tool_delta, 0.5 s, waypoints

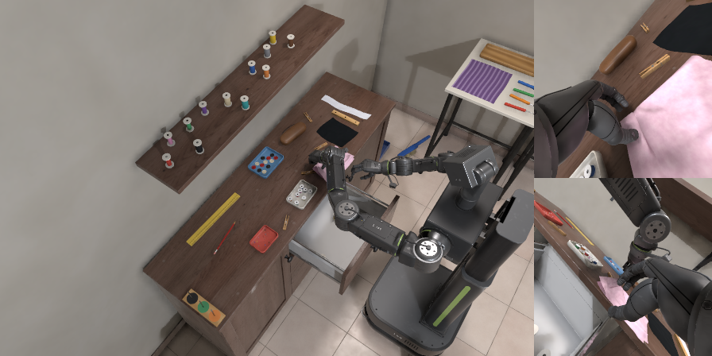R 288 1611 1070, -53 84 13, -81 -55 20, 36, tips 12 15 105, 20 64 105, 5 63 105, -8 34 55, -18 33 50. L 123 1639 1160, 0 100 1, 66 1 -76, 40, tips 13 -13 104, 20 -66 106, 5 -66 105, -8 -34 55, -18 -33 50. Base. Camera 1903, -6 83 55, 100 7 0

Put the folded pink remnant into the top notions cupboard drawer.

R337575568557497505501t501500499i500500501m500500500r500500500l500500500 L500500500500500500501t500501500i500500500m500500500r500500499l500500500 B500500500
